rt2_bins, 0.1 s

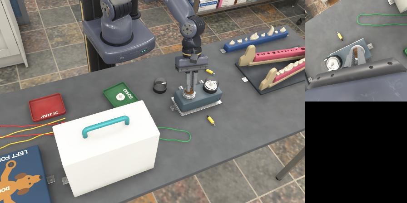R 582 47 963, 44 -15 -89, -30 -96 1, 11. Camera 1081 -496 1756, -50 38 -78, 52 85 8

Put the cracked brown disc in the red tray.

0 127 125 137 127 127 126 247
